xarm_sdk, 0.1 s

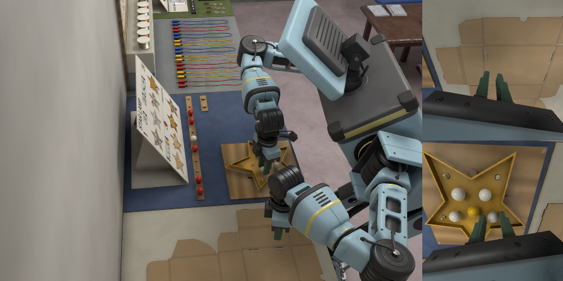R 368 18 49, 1 0 -100, -36 93 -1, 29. L 361 338 112, -1 0 -100, 13 99 0, 16. Base. Camera 569 1186 1222, -1 -74 -67, -100 0 1
right.set_servo_cartesian([367.7, 17.6, 49.4, -179.6, 0.2, -159.0])
right.set_gripper_position(221)
left.set_servo_cartesian([360.9, 337.9, 112.0, -180.0, -0.5, 172.5])
left.set_gripper_position(126)
base.move(0.0, 0.0, 0.0)

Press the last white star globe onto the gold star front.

right.set_servo_cartesian([375.9, 11.1, 74.4, -179.7, 0.2, -159.0])
left.set_servo_cartesian([360.8, 337.9, 112.0, -180.0, -0.5, 172.5])
